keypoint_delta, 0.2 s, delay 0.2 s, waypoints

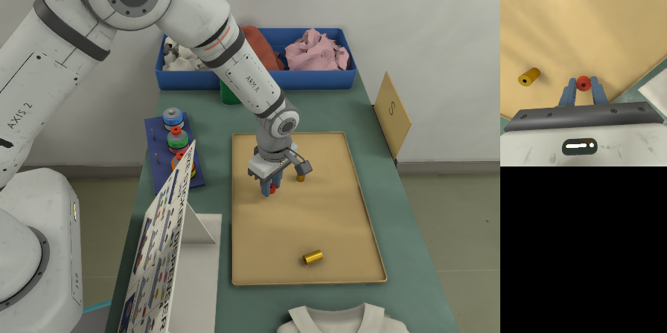R 57 679 537, 0 100 0, -71 0 -71, 26. Base. Camera 720, 1 75 66, 100 -1 0

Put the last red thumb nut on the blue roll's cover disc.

R444469553486501504513500496 B500500500
